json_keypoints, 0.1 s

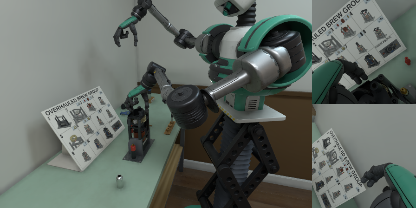R 457 -315 506, -1 0 -100, 99 17 -1, 70, tips 15 4 124, 24 89 125, 7 89 125, -10 40 66, -22 39 59. L 412 -131 213, -4 -2 -100, -92 39 3, 63, tips 15 -9 125, 24 -86 126, 7 -86 125, -10 -43 56, -22 -41 51. Base. Camera 397 722 551, -8 -94 -35, -100 9 -2
{"right": {"points": [458.4, -315.7, 626.0, 413.3, -322.8, 506.3, 501.6, -307.6, 505.6], "thumb": [14.7, 4.5, 124.3], "index": [24.2, 88.8, 125.3], "middle": [6.5, 89.4, 124.8], "ring": [-9.8, 40.2, 65.9], "little": [-21.7, 39.1, 59.2]}, "left": {"points": [416.7, -128.4, 332.8, 373.6, -115.5, 214.2, 449.7, -147.4, 211.8], "thumb": [14.7, -8.6, 124.9], "index": [24.0, -86.2, 125.8], "middle": [6.8, -86.2, 125.5], "ring": [-10.0, -42.9, 56.2], "little": [-21.8, -41.4, 51.1]}, "base": [0.0, 0.0, 0.000]}

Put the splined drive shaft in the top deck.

{"right": {"points": [458.5, -315.5, 626.0, 413.2, -322.6, 506.3, 501.8, -307.4, 505.7], "thumb": [14.8, 4.2, 124.3], "index": [24.2, 88.9, 125.3], "middle": [6.5, 89.6, 124.8], "ring": [-9.8, 40.3, 66.0], "little": [-21.6, 39.1, 59.3]}, "left": {"points": [416.7, -128.4, 332.3, 367.0, -112.6, 213.9, 456.2, -149.9, 211.0], "thumb": [14.7, -0.7, 124.8], "index": [24.0, -92.2, 125.8], "middle": [6.8, -92.5, 125.4], "ring": [-10.0, -40.9, 63.2], "little": [-20.8, -39.4, 57.1]}, "base": [0.0, 0.1, 0.000]}
